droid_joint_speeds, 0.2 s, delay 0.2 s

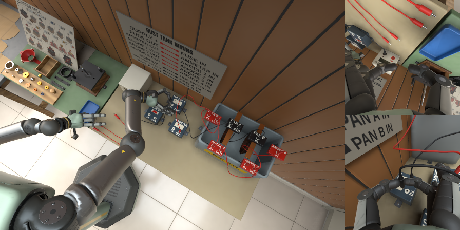R joints 53 20 -77 49 -41 -95 -108, 661 -398 871, 27 -90 -34, -96 -26 -7, 5, tips 0 -14 129, 23 78 145, 0 9 132, -23 77 145. L joints 15 30 -56 121 -19 -68 -2, 457 -8 893, 55 -32 -77, 5 94 -35, 22, tips 0 21 129, 23 -103 129, 0 -19 131, -23 -101 131. Torso joints 822. Base. Camera 289 -516 1969, 26 8 -96, 26 -96 -1

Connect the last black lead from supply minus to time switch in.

[0.00, -0.01, -0.01, -0.04, -0.02, 0.01, -0.03, 1.00, 0.000, -0.033, 0.022, 0.000, 0.000, 0.000, 0.000, 0.045, 0.040, 0.000, -0.006, 0.005, 0.00, 0.00, 0.00, 0.00, 0.00, 0.00, 0.00, 0.82, 0.000, 0.000, 0.000, 0.000, 0.000, 0.000, 0.000, 0.000, 0.000, 0.000, 0.000, 0.000, 0.000, 0.000, 0.000, 0.00]
